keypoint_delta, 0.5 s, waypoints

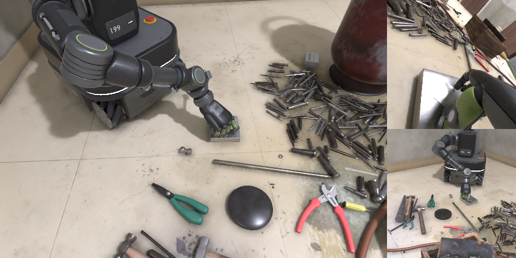R 76 648 525, 0 100 1, 81 0 -59, 29, tips 19 21 97, 19 82 97, 6 50 66, -12 47 59, -26 45 54. Camera 672, -3 77 63, 100 3 0

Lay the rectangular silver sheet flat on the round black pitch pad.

R475503479505501500491501497t500501500i500497500m500500500r500500501l500500500
